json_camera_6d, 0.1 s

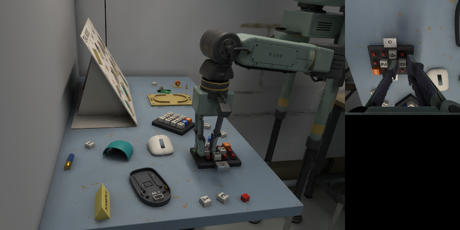R 84 75 709, -7 91 41, -98 2 -21, 21. Base. Camera 396, 7 -91 -41
{"arm": {"position": [0.084, 0.075, 0.709], "rotation": [0.204, 0.415, -0.887, -0.976, 0.021, -0.215], "gripper": 0.021}, "base": [0.000, 0.000, 0.000]}

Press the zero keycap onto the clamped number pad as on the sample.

{"arm": {"position": [0.086, 0.065, 0.707], "rotation": [0.198, 0.391, -0.899, -0.976, -0.003, -0.216], "gripper": 0.030}, "base": [0.000, 0.000, 0.000]}
